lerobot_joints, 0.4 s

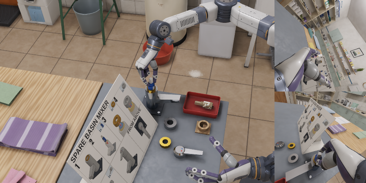R joints 85 58 -82 83 108 -55 2, 625 -260 156, -16 36 -92, 91 41 0, 8, tips 15 31 124, 15 62 125, 6 45 63, -10 43 56, -22 42 51. L joints 16 16 10 143 22 -68 109, 520 233 337, 72 -67 15, -69 -70 18, 96, tips 15 12 123, 21 -106 124, 4 -106 125, -13 -107 122, -28 -104 102. Torso joints 648. Camera 685 781 1218, 0 -68 -73, -99 8 -7
{"right_j1.pos": 84.8, "right_j2.pos": 57.7, "right_j3.pos": -82.1, "right_j4.pos": 82.9, "right_j5.pos": 108.5, "right_j6.pos": -55.4, "right_j7.pos": 2.2, "right_grip.pos": 8, "right_thumb_x.pos": 14.7, "right_thumb_y.pos": 30.8, "right_thumb_z.pos": 123.9, "right_index_x.pos": 15.5, "right_index_y.pos": 61.9, "right_index_z.pos": 125.1, "right_middle_x.pos": 6.3, "right_middle_y.pos": 44.7, "right_middle_z.pos": 62.7, "right_ring_x.pos": -9.8, "right_ring_y.pos": 43.2, "right_ring_z.pos": 56.0, "right_little_x.pos": -21.8, "right_little_y.pos": 42.0, "right_little_z.pos": 50.6, "left_j1.pos": 15.8, "left_j2.pos": 16.0, "left_j3.pos": 9.6, "left_j4.pos": 143.5, "left_j5.pos": 21.5, "left_j6.pos": -68.2, "left_j7.pos": 108.9, "left_grip.pos": 100, "left_thumb_x.pos": 15.0, "left_thumb_y.pos": 12.0, "left_thumb_z.pos": 123.1, "left_index_x.pos": 21.1, "left_index_y.pos": -105.6, "left_index_z.pos": 124.2, "left_middle_x.pos": 4.0, "left_middle_y.pos": -106.2, "left_middle_z.pos": 125.3, "left_ring_x.pos": -12.6, "left_ring_y.pos": -106.9, "left_ring_z.pos": 121.5, "left_little_x.pos": -28.2, "left_little_y.pos": -104.4, "left_little_z.pos": 102.2, "t1.pos": 648.1}

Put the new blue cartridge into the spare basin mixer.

{"right_j1.pos": 87.2, "right_j2.pos": 56.5, "right_j3.pos": -83.6, "right_j4.pos": 86.6, "right_j5.pos": 99.4, "right_j6.pos": -57.2, "right_j7.pos": -4.3, "right_grip.pos": 0, "right_thumb_x.pos": 16.2, "right_thumb_y.pos": 47.2, "right_thumb_z.pos": 119.0, "right_index_x.pos": 18.3, "right_index_y.pos": 46.0, "right_index_z.pos": 119.0, "right_middle_x.pos": 6.2, "right_middle_y.pos": 44.7, "right_middle_z.pos": 62.7, "right_ring_x.pos": -10.0, "right_ring_y.pos": 43.0, "right_ring_z.pos": 55.9, "right_little_x.pos": -21.1, "right_little_y.pos": 41.1, "right_little_z.pos": 51.3, "left_j1.pos": 15.9, "left_j2.pos": 16.0, "left_j3.pos": 9.6, "left_j4.pos": 143.5, "left_j5.pos": 21.5, "left_j6.pos": -68.3, "left_j7.pos": 108.9, "left_grip.pos": 100, "left_thumb_x.pos": 15.0, "left_thumb_y.pos": 12.0, "left_thumb_z.pos": 123.1, "left_index_x.pos": 21.1, "left_index_y.pos": -105.6, "left_index_z.pos": 124.2, "left_middle_x.pos": 4.0, "left_middle_y.pos": -106.2, "left_middle_z.pos": 125.3, "left_ring_x.pos": -12.6, "left_ring_y.pos": -106.9, "left_ring_z.pos": 121.5, "left_little_x.pos": -28.2, "left_little_y.pos": -104.4, "left_little_z.pos": 102.2, "t1.pos": 648.1}
